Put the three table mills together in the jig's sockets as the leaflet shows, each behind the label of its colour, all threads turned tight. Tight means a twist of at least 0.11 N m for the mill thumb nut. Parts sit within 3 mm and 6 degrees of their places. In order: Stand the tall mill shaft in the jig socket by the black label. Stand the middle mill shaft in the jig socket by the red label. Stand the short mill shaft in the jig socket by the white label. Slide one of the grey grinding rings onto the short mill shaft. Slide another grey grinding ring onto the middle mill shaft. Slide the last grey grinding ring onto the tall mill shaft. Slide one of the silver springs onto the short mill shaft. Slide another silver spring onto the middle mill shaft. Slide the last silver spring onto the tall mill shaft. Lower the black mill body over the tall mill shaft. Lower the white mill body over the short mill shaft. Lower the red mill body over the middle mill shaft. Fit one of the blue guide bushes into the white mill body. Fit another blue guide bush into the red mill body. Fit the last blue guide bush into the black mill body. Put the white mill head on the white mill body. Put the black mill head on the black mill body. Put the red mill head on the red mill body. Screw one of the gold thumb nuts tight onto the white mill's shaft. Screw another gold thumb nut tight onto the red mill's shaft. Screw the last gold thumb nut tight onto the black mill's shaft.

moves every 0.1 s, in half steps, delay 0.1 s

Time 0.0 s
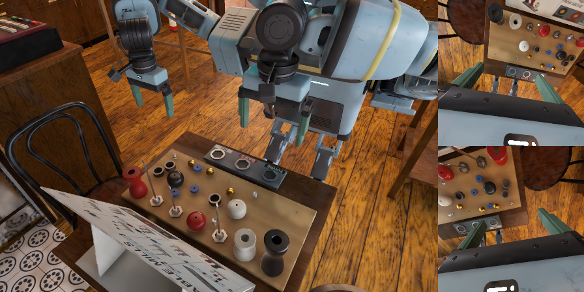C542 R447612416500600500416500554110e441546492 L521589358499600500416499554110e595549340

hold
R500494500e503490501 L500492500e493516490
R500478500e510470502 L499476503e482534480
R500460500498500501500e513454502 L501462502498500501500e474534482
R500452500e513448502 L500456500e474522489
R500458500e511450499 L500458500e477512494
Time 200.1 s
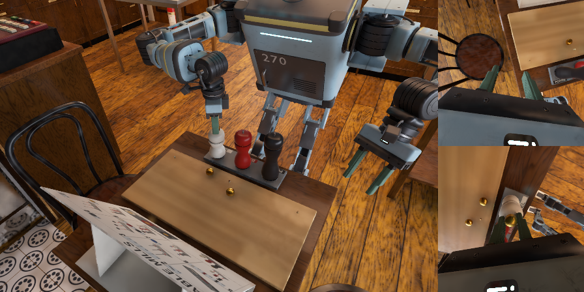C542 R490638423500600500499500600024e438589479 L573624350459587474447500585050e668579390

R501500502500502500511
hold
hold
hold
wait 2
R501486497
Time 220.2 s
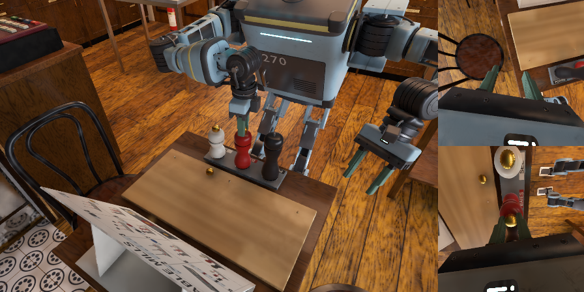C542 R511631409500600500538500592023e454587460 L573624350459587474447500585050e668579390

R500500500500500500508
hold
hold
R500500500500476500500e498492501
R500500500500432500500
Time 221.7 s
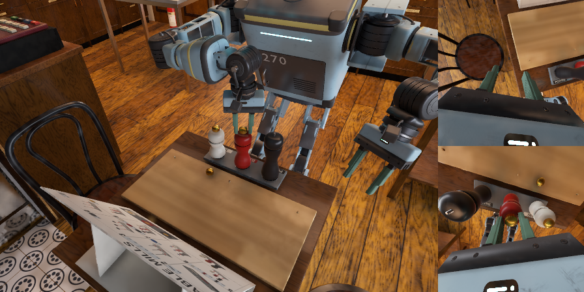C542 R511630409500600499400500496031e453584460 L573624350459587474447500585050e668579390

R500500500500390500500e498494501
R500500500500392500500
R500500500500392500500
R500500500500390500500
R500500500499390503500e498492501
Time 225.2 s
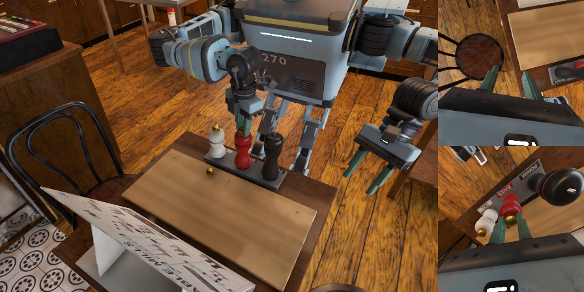C542 R511631409500600500548500412024e454583460 L573624350459587474447500585050e668579390

R502500499499610498500
R502500499499610498500e500498500
R500500500500610500500
R500500500500610500500
R500500500500610500500
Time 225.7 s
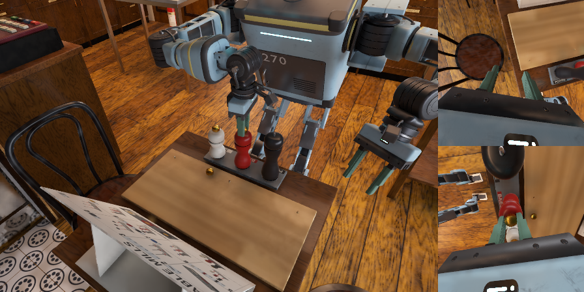C542 R511631409500600500448500415024e454583460 L573624350459587474447500585050e668579390

R500500500499608498500e498500501
R500500500499608498500
R500500500500610500500
R500500500500610500500
R500500500499610498500e500502500
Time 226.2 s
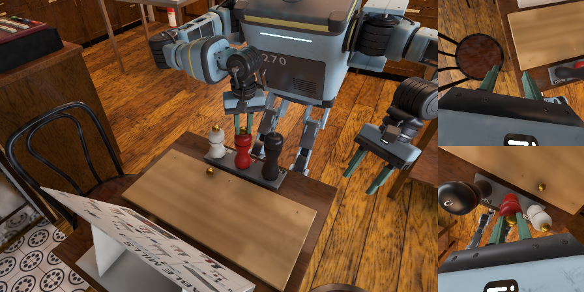C542 R511631409500600500400500501024e454584460 L573624350459587474447500585050e668579390

R500500500499610498500
R500500500499610498500
R502500499500610500500e500502500
R502500499500610500500
R500500500499610498500
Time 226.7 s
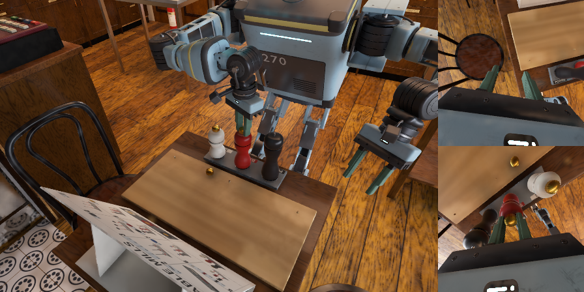C542 R511631409499600500451500587024e454585460 L573624350459587474447500585050e668579390

R500500500499610498500
R500500500499610498500e500500500
R500500500499586498500
R500500500499542498500
hold
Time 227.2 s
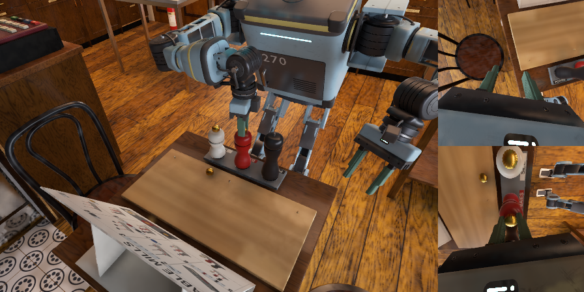C542 R511631409500600500538500592024e454587460 L573624350459587474447500585050e668579390

hold
R500500500500500500510
R500500500500500500507
hold
hold
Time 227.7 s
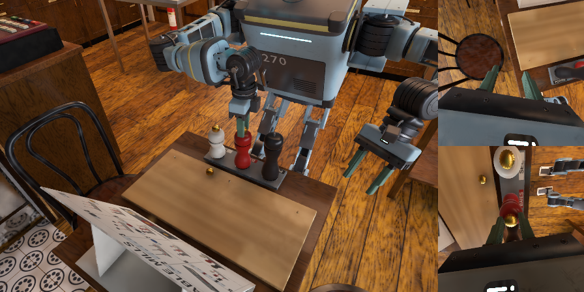C542 R511631409500600500539500592031e454587460 L573624350459587474447500585050e668579390

R500500500500492500500
R500500500498454501500
R500500500498412501500
R500500500500392500500
R500500500501390502500e500492500
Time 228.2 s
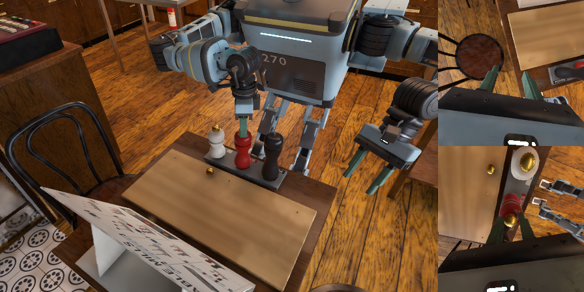C542 R511631409500600499495501600031e454587460 L573624350459587474447500585050e668579390

R500500500501390502500
R500500500500390500500
R500502500500390500500
R500500500500390500500e498492501
R500500500501390502500
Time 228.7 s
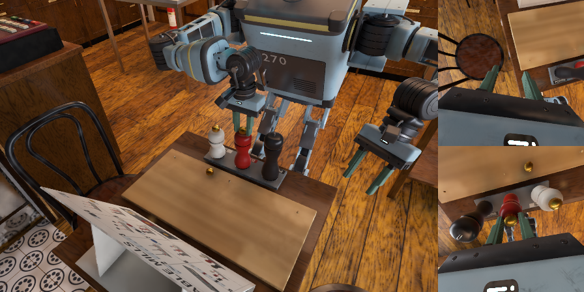C542 R511631409500600499411500546031e454586460 L573624350459587474447500585050e668579390

R500500500501390502500
R502500499500390500500
R502500499500392500500e496492502
R500500500500392500500
R498498501500390500500
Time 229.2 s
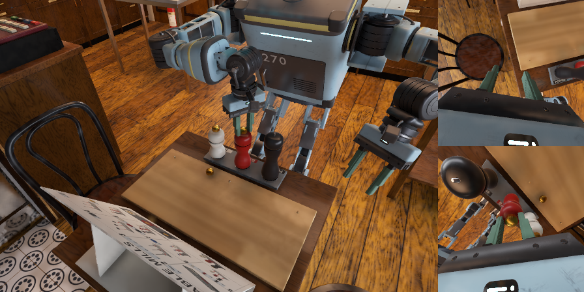C542 R511631409500600500415500447031e454584460 L573624350459587474447500585050e668579390

R500500500500390500500
R500500500499390503500e500494500
R500500500499390503500
R500500500500390500500
R500502500500390500500
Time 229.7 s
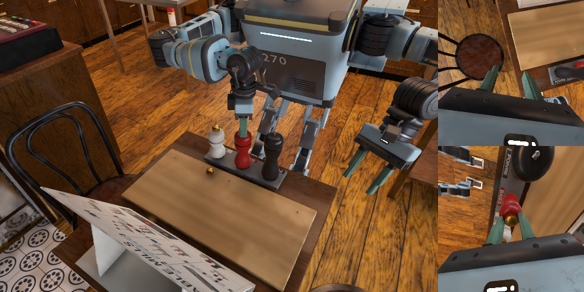C542 R511631409500600500504500400031e453583460 L573624350459587474447500585050e668579390

R499500498500390500500e498492501
R500500500500390500500
R500498500500390500500
R500500500500390500500
R500500500498390501500e500494500
